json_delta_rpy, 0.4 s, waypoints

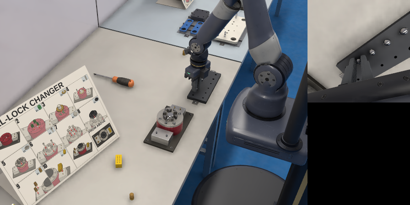R 352 -50 28, 0 -1 -100, -35 -94 1, 13. Base. Camera 5 1190 1069, 30 -69 -66, -91 -40 0

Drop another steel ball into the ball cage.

{"arm": {"position": {"x": 4.1, "y": 28.2, "z": 49.3}, "rotation": {"roll": 0.1, "pitch": -0.2, "yaw": 0.0}, "grip": 0.08}, "base": {"forward": 0.0, "left": 0.1, "turn_left": 0.0}}
